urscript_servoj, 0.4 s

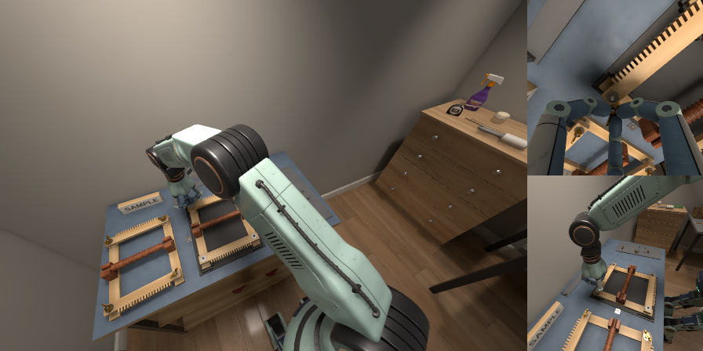R joints -25 48 68 -4 58 -169, 555 271 84, -1 0 -100, -96 -27 1, 8, tips 0 -15 133, 9 5 132, -10 6 133. Torso joints 281. Base. Camera 44 178 710, 61 -28 -74, -42 -91 0
servoj([-0.4429, 0.8436, 1.1788, -0.0644, 1.0059, -2.9431])
rq_move(240)
set_thumb([0.000, -0.015, 0.133])
set_index([0.009, 0.005, 0.132])
set_middle([-0.010, 0.006, 0.133])
set_torso([0.281])
set_base([0.000, 0.000, 0.0000])

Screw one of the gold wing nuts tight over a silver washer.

servoj([-0.4453, 0.8574, 1.1660, -0.0617, 0.9991, -2.9457])
rq_move(255)
set_thumb([0.000, -0.008, 0.129])
set_index([0.007, 0.003, 0.131])
set_middle([-0.003, -0.003, 0.126])
